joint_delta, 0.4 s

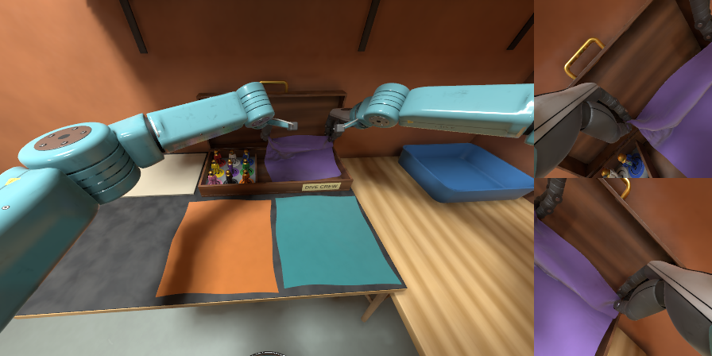R joints 122 42 -119 87 -117 37 -121, 698 -241 121, 26 3 -96, 96 11 26, 0, tips 15 44 122, 22 53 125, 4 54 124. L joints 102 4 -87 66 43 -66 65, 702 -26 127, 27 -2 -96, -96 9 -27, 0, tips 14 -44 122, 21 -54 124, 5 -54 123. Torso joints 228. Base. Head -3 43. Camera 184 -4 427, 73 -4 -68, -5 -100 0

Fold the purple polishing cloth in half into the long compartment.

R494496505494473493518500t502510496i499492497m500499499 L506501505486489517495500t502492497i499507497m500500500 B500500500 E500499
